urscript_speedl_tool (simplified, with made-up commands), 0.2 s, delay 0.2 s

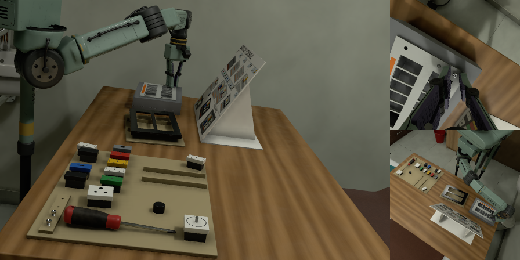R -32 385 1852, 0 100 0, 85 0 52, 15. Base. Camera 454, 4 29 96, 99 -14 0

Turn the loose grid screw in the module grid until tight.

speedl(in_tool([0.004, 0.012, 0.000, 0.00, 0.00, -2.01]), a=5)
rq_move(224)
set_base([0.000, 0.000, 0.00])
